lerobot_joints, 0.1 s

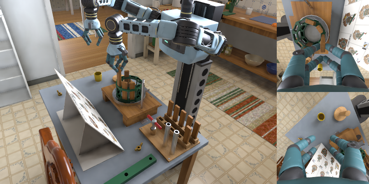R joints 119 48 -104 89 -71 98 76, 503 -249 291, 0 0 -100, -81 59 0, 36, tips 19 -26 131, 19 26 131, -19 26 131, -19 -26 131. L joints 114 13 -105 75 -64 88 59, 501 21 252, -2 0 -100, 100 1 -2, 6, tips 19 11 130, 19 -11 131, -19 -5 128, -19 6 128. Torso joints 630. Base. Camera 908 786 734, -47 -66 -59, -83 56 4
{"right_j1.pos": 118.8, "right_j2.pos": 47.8, "right_j3.pos": -103.8, "right_j4.pos": 88.9, "right_j5.pos": -71.3, "right_j6.pos": 97.9, "right_j7.pos": 76.4, "right_grip.pos": 32, "right_thumb_x.pos": 18.8, "right_thumb_y.pos": -26.1, "right_thumb_z.pos": 131.4, "right_index_x.pos": 18.6, "right_index_y.pos": 25.7, "right_index_z.pos": 131.1, "right_middle_x.pos": -18.6, "right_middle_y.pos": 25.9, "right_middle_z.pos": 130.9, "right_ring_x.pos": -18.6, "right_ring_y.pos": -26.4, "right_ring_z.pos": 131.1, "left_j1.pos": 114.4, "left_j2.pos": 12.5, "left_j3.pos": -105.1, "left_j4.pos": 75.1, "left_j5.pos": -63.9, "left_j6.pos": 88.0, "left_j7.pos": 59.1, "left_grip.pos": 5, "left_thumb_x.pos": 18.6, "left_thumb_y.pos": 10.9, "left_thumb_z.pos": 130.2, "left_index_x.pos": 18.6, "left_index_y.pos": -11.4, "left_index_z.pos": 130.5, "left_middle_x.pos": -18.6, "left_middle_y.pos": -4.8, "left_middle_z.pos": 128.5, "left_ring_x.pos": -18.6, "left_ring_y.pos": 5.9, "left_ring_z.pos": 128.3, "t1.pos": 629.6, "forward.pos": 0.0, "left.pos": 0.0, "turn_left.pos": 0.0}

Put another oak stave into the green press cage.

{"right_j1.pos": 118.9, "right_j2.pos": 47.8, "right_j3.pos": -103.8, "right_j4.pos": 88.9, "right_j5.pos": -71.2, "right_j6.pos": 97.9, "right_j7.pos": 76.4, "right_grip.pos": 33, "right_thumb_x.pos": 18.8, "right_thumb_y.pos": -26.1, "right_thumb_z.pos": 131.4, "right_index_x.pos": 18.6, "right_index_y.pos": 26.4, "right_index_z.pos": 131.2, "right_middle_x.pos": -18.6, "right_middle_y.pos": 26.2, "right_middle_z.pos": 131.3, "right_ring_x.pos": -18.6, "right_ring_y.pos": -26.3, "right_ring_z.pos": 131.0, "left_j1.pos": 112.3, "left_j2.pos": 12.8, "left_j3.pos": -107.9, "left_j4.pos": 77.4, "left_j5.pos": -65.3, "left_j6.pos": 83.5, "left_j7.pos": 60.0, "left_grip.pos": 0, "left_thumb_x.pos": 18.6, "left_thumb_y.pos": -2.2, "left_thumb_z.pos": 124.2, "left_index_x.pos": 18.6, "left_index_y.pos": 10.6, "left_index_z.pos": 119.5, "left_middle_x.pos": -18.6, "left_middle_y.pos": 11.2, "left_middle_z.pos": 119.5, "left_ring_x.pos": -18.6, "left_ring_y.pos": -9.2, "left_ring_z.pos": 120.2, "t1.pos": 629.1, "forward.pos": -0.2, "left.pos": 0.2, "turn_left.pos": 0.0}
